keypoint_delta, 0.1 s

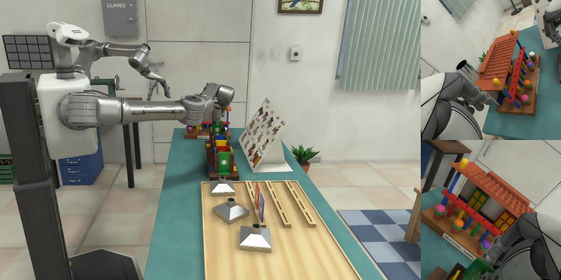R 45 508 1584, -3 99 11, -11 -12 99, 0, tips 17 43 134, 26 58 136, 7 57 135, -11 47 60. L -279 383 1651, 0 100 0, -76 0 -65, 104, tips 9 10 133, 25 -112 135, 6 -113 135, -11 -113 131. Base. Camera 649, 0 36 93, 100 -1 0

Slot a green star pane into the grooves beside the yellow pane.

R500523500501500500501500500t499515495i498493498m499494497r500499500 L500500500 B500500500
